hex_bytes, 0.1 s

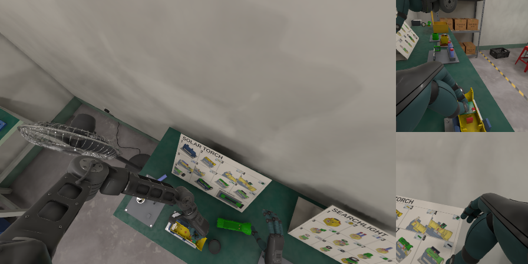R 239 764 -75, -19 64 74, 38 -65 66, 80, tips 15 -1 124, 21 94 125, 4 95 125, -12 95 122. L -12 887 -151, -21 81 -54, -90 6 43, 0, tips 15 -40 124, 17 -51 125, 7 -44 70, -10 -40 62. Base. Head 6 69. Camera 1790, 0 93 36, 100 0 0

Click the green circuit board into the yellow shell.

8008008008008008002AB8008008008008008008008008008008008007FB7FA80C800800800FE78017F37F3800800800800800800800800800800800800800800
